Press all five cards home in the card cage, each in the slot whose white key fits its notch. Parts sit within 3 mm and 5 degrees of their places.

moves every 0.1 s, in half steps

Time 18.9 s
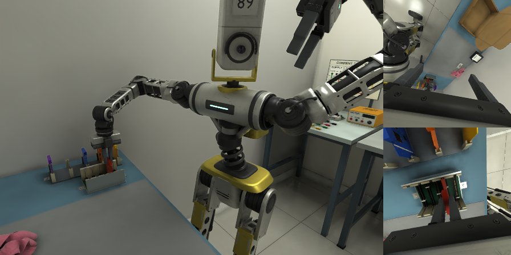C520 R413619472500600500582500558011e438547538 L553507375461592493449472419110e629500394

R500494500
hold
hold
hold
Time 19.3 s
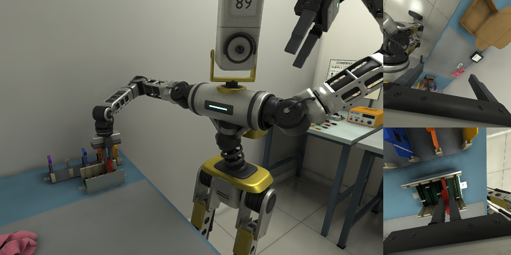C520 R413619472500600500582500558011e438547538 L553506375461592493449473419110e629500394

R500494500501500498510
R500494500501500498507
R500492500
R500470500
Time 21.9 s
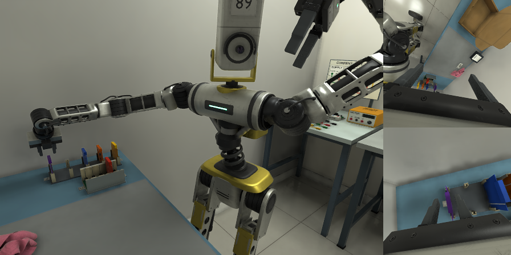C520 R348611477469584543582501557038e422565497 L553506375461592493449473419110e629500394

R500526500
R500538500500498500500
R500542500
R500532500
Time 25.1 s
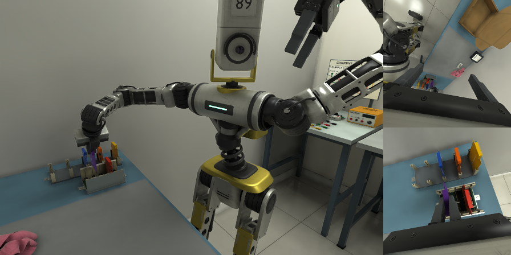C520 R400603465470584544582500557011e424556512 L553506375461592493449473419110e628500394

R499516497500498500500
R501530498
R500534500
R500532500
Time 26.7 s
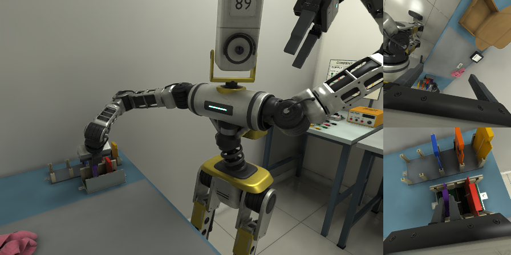C520 R400619465469584544582500558011e424561512 L552506375461592493449473419110e628500394

hold
hold
R501496498498498499510
R501496498500498500507
hold
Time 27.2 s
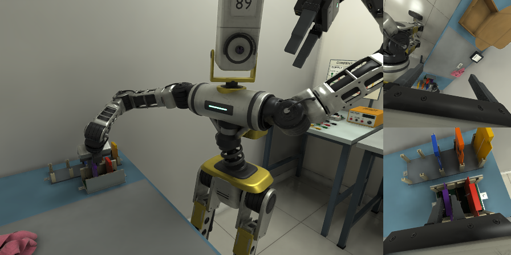C520 R400618465469584543581501558021e424561512 L553506375461592493449473419110e628500394

hold
R500496500499500497500
R500468500
R495442504
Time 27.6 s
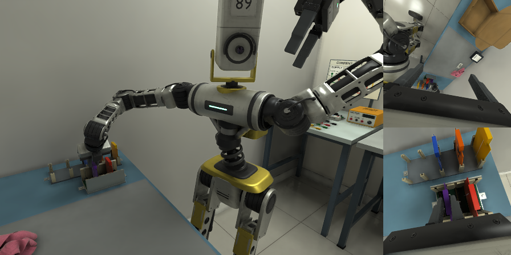C520 R400616464469585543581500558018e424560512 L553506375461592493449473419110e628500394

R481442524
R467460548498500499500
R455482564497500498500
R448494571496500500520
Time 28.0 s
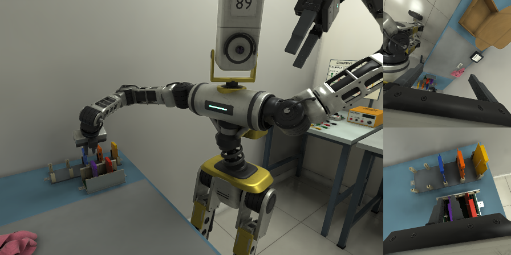C520 R394607473470586542581500558018e427555520 L553506375461592493449473419110e628500394

R445500572
R445502572498500499500
R447506573497500498500
R449510570
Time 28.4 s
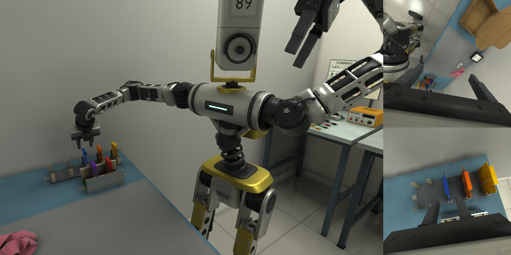C520 R382607488471587540581500558038e432552530 L553506375461592493449473419110e629500394

R461518554497502501500
R475522534
R488514516498500499500
hold
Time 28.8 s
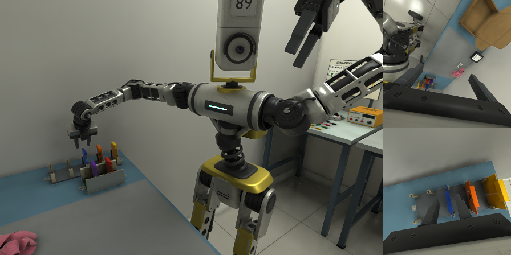C520 R376611497471588539582501558038e434551533 L553506375461592493449473419110e629500394

hold
hold
hold
R500520500
R500536500
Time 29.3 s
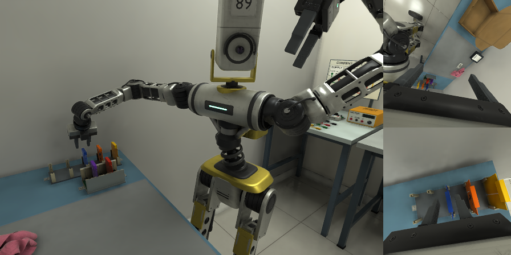C520 R376611497471588539582501558038e434551533 L553506375461592493449473419110e628500394

R502542501
R500536500
R500524500
hold
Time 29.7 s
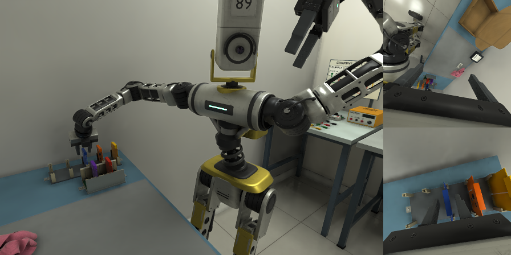C520 R376619497472588539582501558038e433553532 L553506375461592493449473419110e628500394

hold
R501500498499500502462
hold
hold
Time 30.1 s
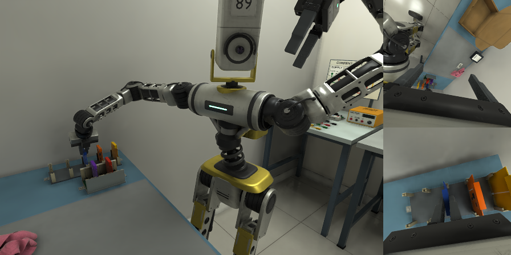C520 R376620496471588538582502558011e433553532 L553506375461592493449473419110e628500394

hold
R499496502
R499478502
R500456500
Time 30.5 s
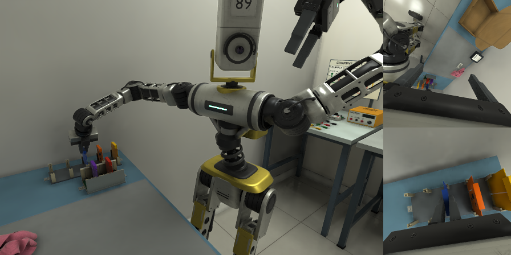C520 R376618497471588538582502558011e434552532 L553506375461592493449473419110e628500394

R502432501
R504416498
R520414491
R541422482501500498500
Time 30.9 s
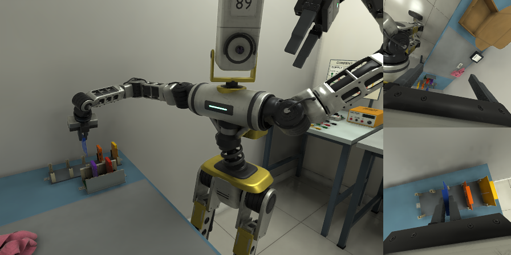C520 R379600495471588538582502558011e435550534 L553506375461592493449473419110e628500394

R563444473
R580464464
R587480459
R586488461501500498500
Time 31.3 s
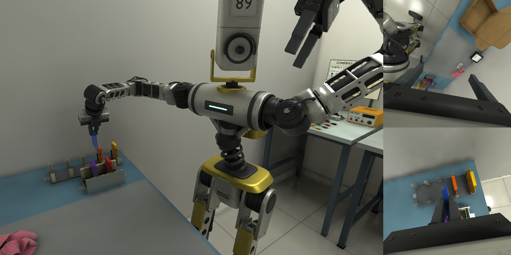C520 R396592488471588539581502558011e436549535 L553506375461592493449473419110e628500394

R568496468
R546502478
R536504482
R535502484e491498492
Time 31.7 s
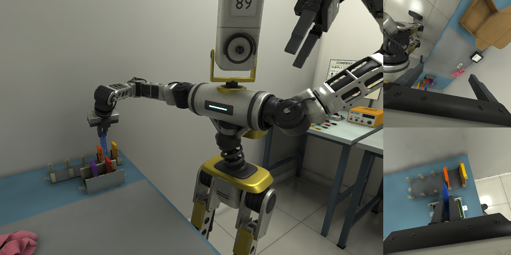C520 R406592483471588539581501558011e434549533 L553506375461592493449473419110e628500394

R538504483e491490488 Le503500499
R549522476e487494483
R560540470e482502475
R548552478501500498500
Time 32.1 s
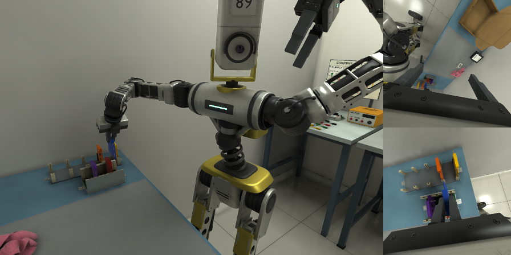C520 R415596479471587539581501558011e432549530 L553506375461592493449472419110e629500394

R525550489
R508532498
R500512500
R500502500
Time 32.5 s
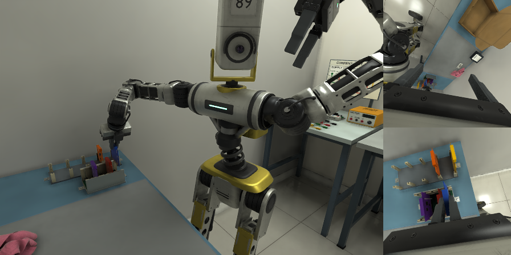C520 R419603478472588539581500558011e431550528 L553506375461592493449473419110e629500394

hold
R500500500
R500514500
R498528499
R498534499
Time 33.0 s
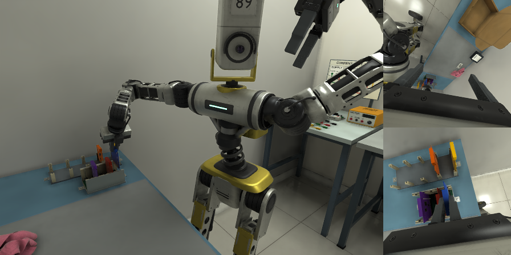C520 R418607477472588539582500558011e431551528 L553506375461592493449473419110e629500394

R500532500
R501538498
R500546500500502500500
R500546500
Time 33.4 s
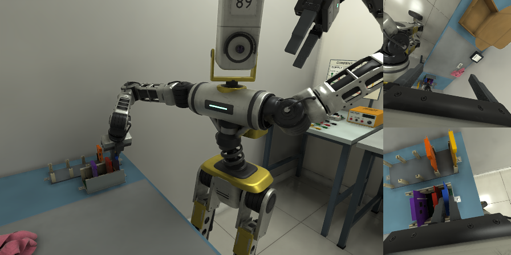C520 R418616477472587540582500557011e430552526 L553506375461592493449473419110e629500394

R499538502
R498532503
R497530505
R496538507
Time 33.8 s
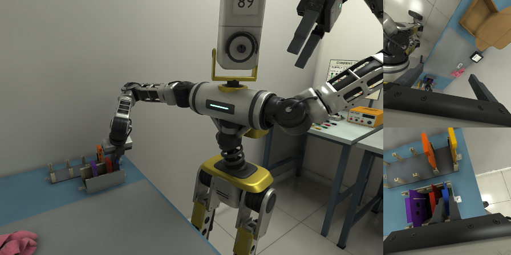C520 R419619477471587539582501557011e430553526 L554506374461592493449472419110e629500394

R493542508
R497524505
R500502500
R500496500
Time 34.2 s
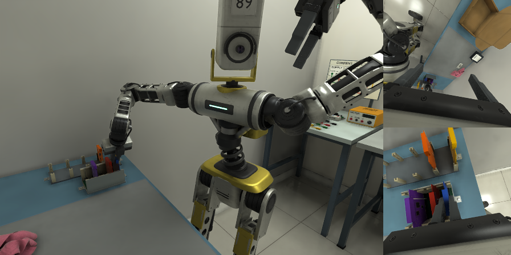C520 R419619477472587539582501557011e430554526 L552506375461592493449473419110e629500394

hold
hold
hold
R500496500501500498510
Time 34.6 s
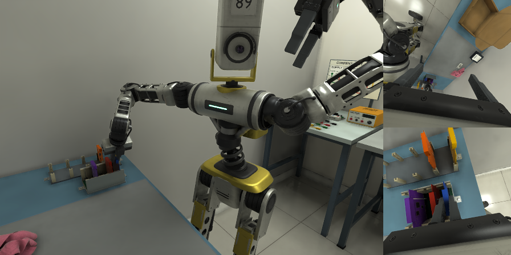C520 R419619477472587539582501557011e430554526 L553506375461592493449473419110e629500394

R501496498501500498507
hold
hold
R500498500
R500472500
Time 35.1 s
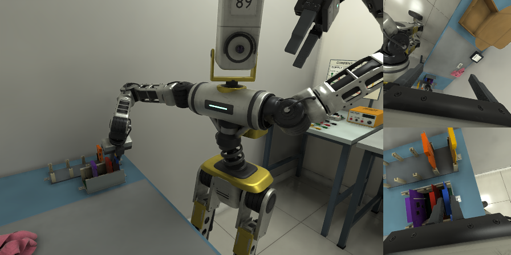C520 R419618477472587540582500557018e429554526 L553506375461592493449473419110e629500394

R498444503
R491442527
R483458555498500499500
R475478576
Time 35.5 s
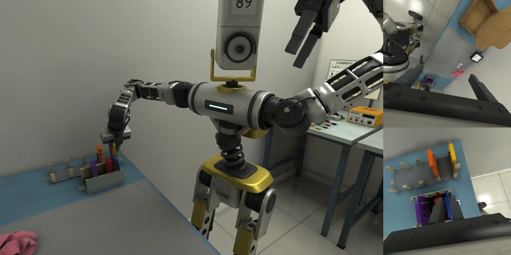C520 R417608483472588539582500557018e434550533 L553506374461592493449473419110e629500394

R472494586500498500520
R468500588e568484569
R468502588499500502500e569490560
R470504589
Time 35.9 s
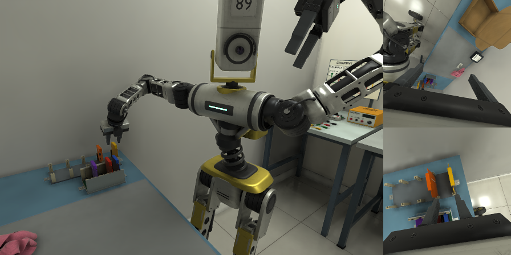C520 R410607501472588539582501558038e448546548 L553506375461592493449473419110e628500394

R472508586
R478516568
R484520546500500500500
R491516523
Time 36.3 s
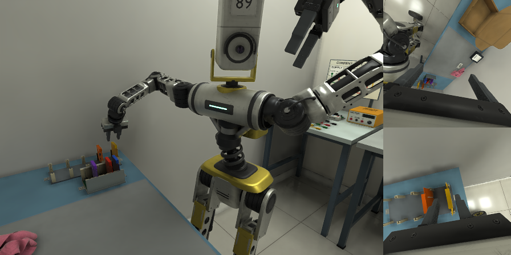C520 R405610516472588538582501558038e458543554 L553506375461592493449473419110e629500394

hold
R500500500
hold
R500502500
R501516498
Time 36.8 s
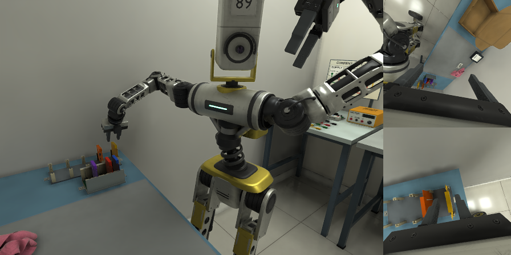C520 R405611517472588538582501558038e459543554 L553506375461592493449473419110e629500394

R501532498
R500540500
R500538500
R500524500
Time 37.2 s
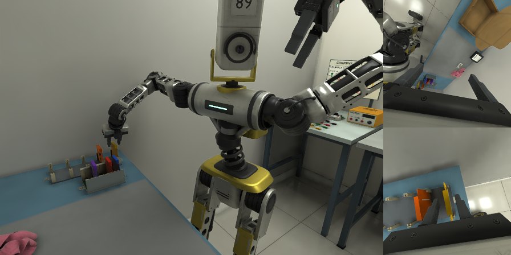C520 R405618517472588538582501558038e456543553 L553506375461592493449473419110e629500394

hold
hold
R500500500500500500462
hold
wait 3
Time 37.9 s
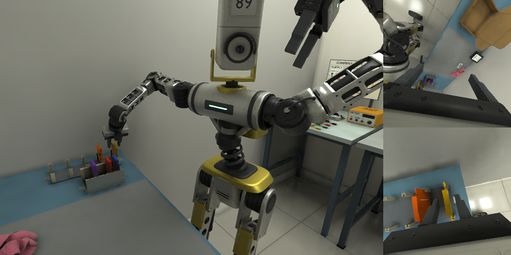C520 R405619517472588538582501558033e456543552 L553506375461592493449473419110e629500394

hold
hold
hold
R500498500
R500480500
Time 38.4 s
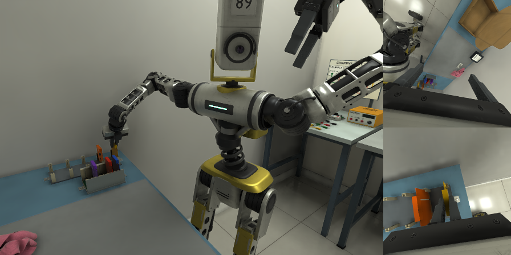C520 R405619517472588538582501558011e456543552 L553506375461592493449473419110e629500394

R500458500e517506510
R500434500
R501416498
R501414479
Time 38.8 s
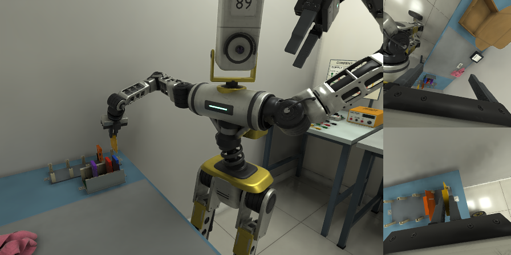C520 R405604516472588538582501558011e460543555 L553506375461592493449473419110e629500394

R501422456
R501442428
R502462410
R502478403
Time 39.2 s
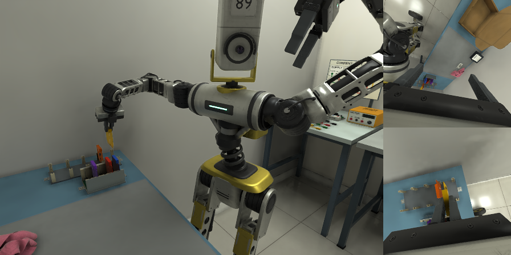C520 R406593500472588538582501558011e449545548 L553506375461592493449473419110e629500394

R501488401
R502496399
R502504399499500497500
R501520405
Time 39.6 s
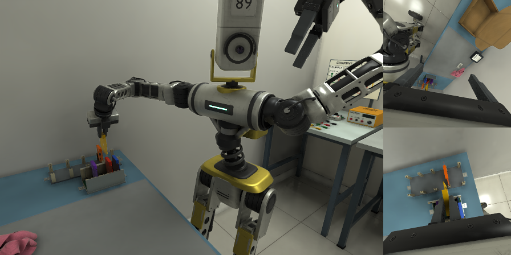C520 R406592482473588538582500557011e433549532 L553506375461592493449472419110e629500394

R501540417e453510423
R502552445e474512447
R502550473e489514472
R502534492e496506491
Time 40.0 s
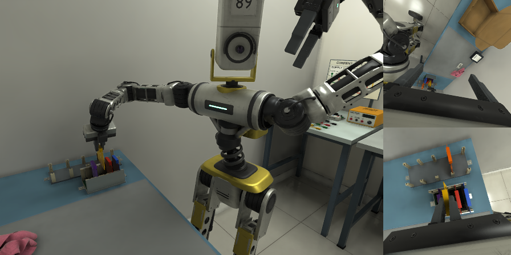C520 R407603469473588539582500557011e426552520 L553506375461592493449473419110e629500394

R498512499500500500500e499502497
hold
hold
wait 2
R500514500
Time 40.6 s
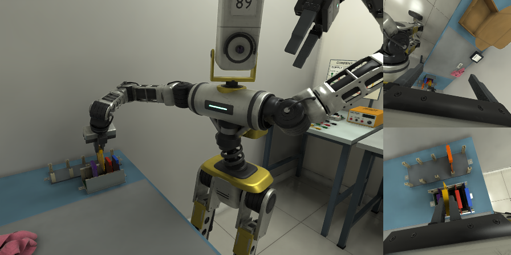C520 R406603469473588539582500557011e426552520 L553506375461592493449473419110e629500394

R500530500
R502536501
R502532501
R501538498
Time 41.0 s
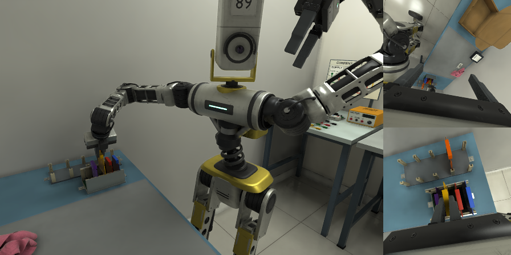C520 R406610469473588539582500557011e426554519 L553506375461592493449473419110e629500394

R500546500
R500546500
R499538502
R498530503
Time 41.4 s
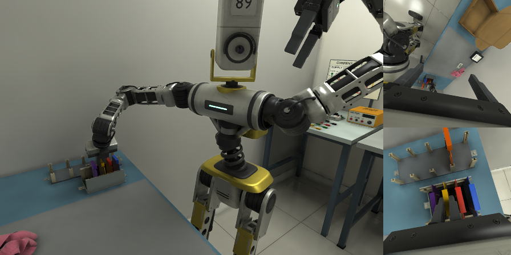C520 R406618469473588539582500557011e426556518 L553506375461592493449473419110e629500394

R498530503
R496538507
R496540507498498499500
R498520503
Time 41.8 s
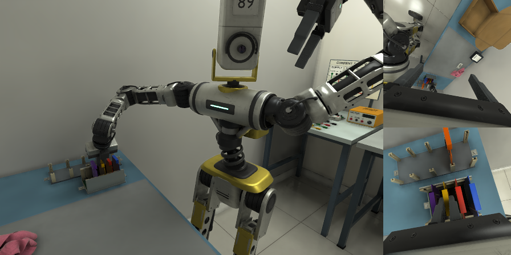C520 R406619469472588539582500557011e426556518 L554506374461592493449472419110e629500394

R500500500
R501496498
hold
hold
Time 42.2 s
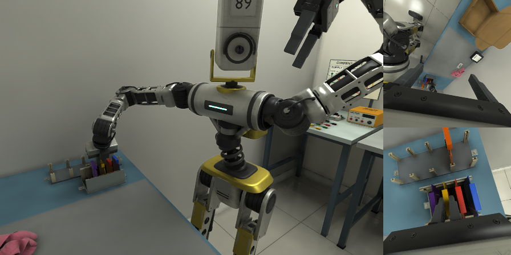C520 R406619469472588539582500557011e426557518 L553506375461592493449473419110e629500394

R501494498
R501494498498500499510
R501494498498500499507
hold
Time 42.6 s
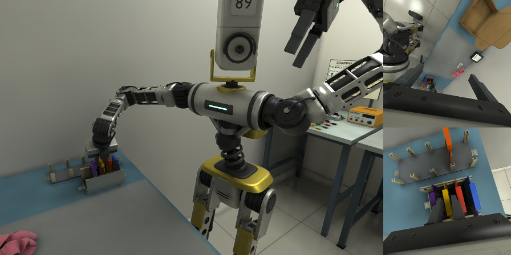C520 R406618469472588539582501557021e426556518 L552506375461592493449473419110e629500394

hold
R499498502
R499470502
R500442504
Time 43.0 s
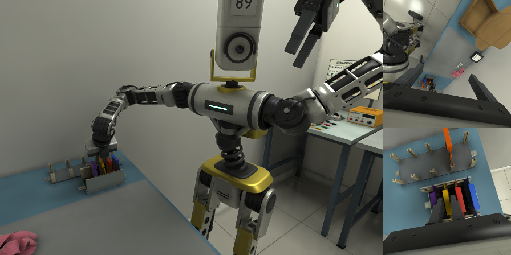C520 R406616469473588538582501557018e426555519 L553506375461592493449473419110e629500394

R491444527492500493500
R478462552484500488500
R470482573479500485500
R468494581479500485520
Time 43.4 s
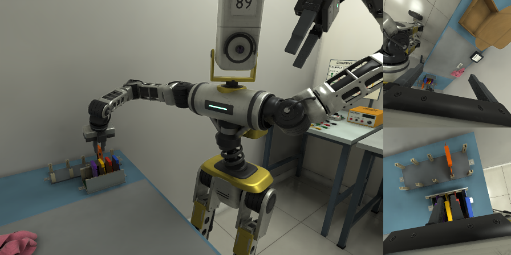C520 R403607476478592531582500557018e433550532 L553506375461592493449473419110e629500394

R464500583480500483500
R464502583479500485500
R464506583479500485500e550486549
R469512579479500485500e539494535
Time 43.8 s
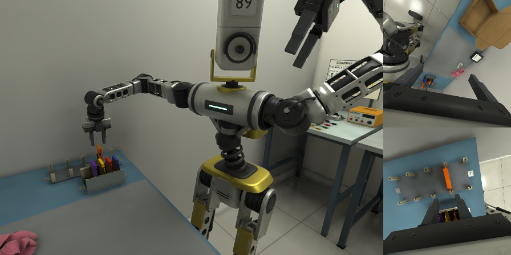C520 R395607496491599514582500557038e445545545 L553506375461592493449473419110e629500394

R476518560479500485500e524502522
R484522539480500486500e513500510
R491514518489498491500
R499506506
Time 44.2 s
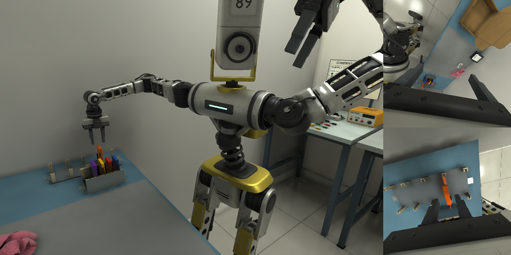C520 R391611506501600501582499558038e448545547 L553506375461592493449473419110e629500394

R500500500500500500500
hold
R500502500
R501518498
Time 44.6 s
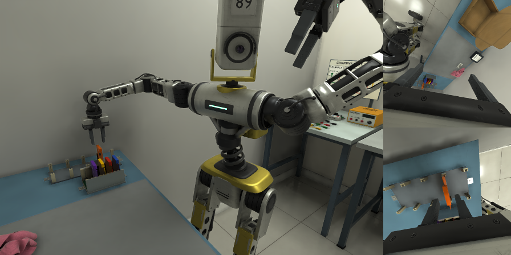C520 R391611506501600501582499558038e448545547 L553506375461592493449473419110e629500394

R501534498
R500542500
R499538502
R500522500
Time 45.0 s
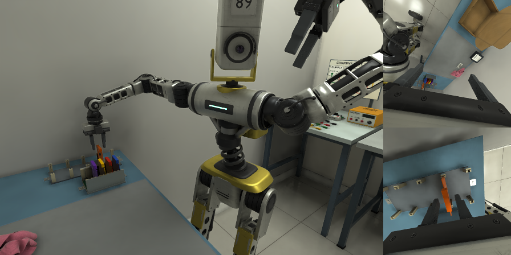C520 R391618506501600501582499558038e447546546 L553506375461592493449473419110e629500394

hold
R500500500
R500500500500500500462
hold
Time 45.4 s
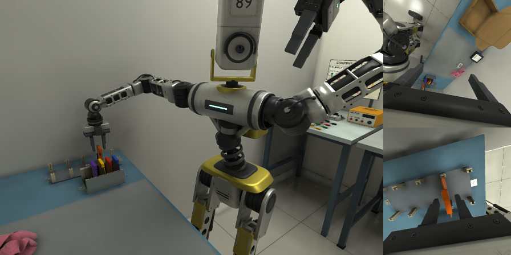C520 R391620506501600501582499558033e447546546 L553506375461592493449473419110e629500394

hold
hold
R500496500
R500480500
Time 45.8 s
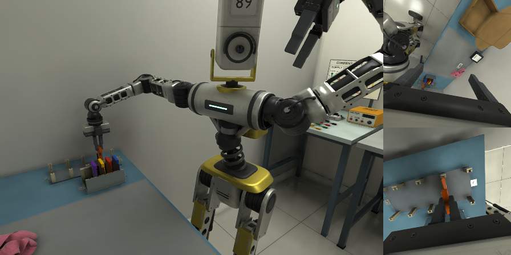C520 R391619505501600501582499558011e447546546 L553506375461592493449473419110e629500394

R500456500
R500430500
R500420500500492500500
R500446500498454499500
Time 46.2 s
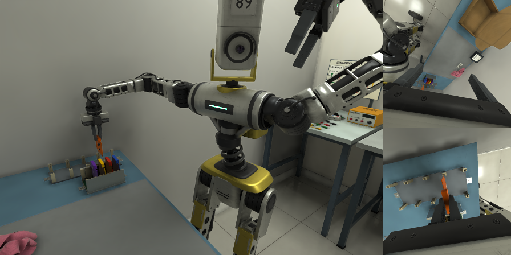C520 R391605505500600501578499562011e449545548 L553506375461592493449473419110e629500394

R500480500498412499500
R500498500500392500500e499508502
R500502500500388500500
R498500499500388500500
